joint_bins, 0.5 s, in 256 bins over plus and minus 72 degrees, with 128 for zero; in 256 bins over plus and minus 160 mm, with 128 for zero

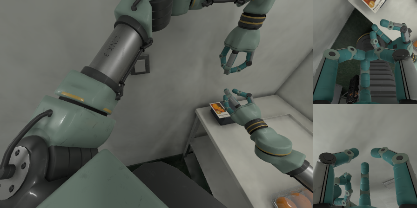R joints 61 29 -79 106 -17 -29 -15, 601 68 260, 67 75 4, -69 64 -34, 27, tips 0 -22 147, 19 11 146, -18 11 146. L joints 119 15 -110 65 -97 112 -51, 580 106 360, 0 0 -100, 50 -87 0, 0, tips 0 9 133, 7 -2 134, -6 -3 134. Torso joints 437. Base. Head 39 46. Camera 91 50 623, 54 44 -72, 62 -78 0

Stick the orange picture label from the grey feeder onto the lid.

129 108 122 121 163 72 119 49 128 128 128 128 128 128 128 128 128 128 128 128 128 128 128 128 0 128 128 128 128 128 128 128 128 128 128 128 128 128 128 128
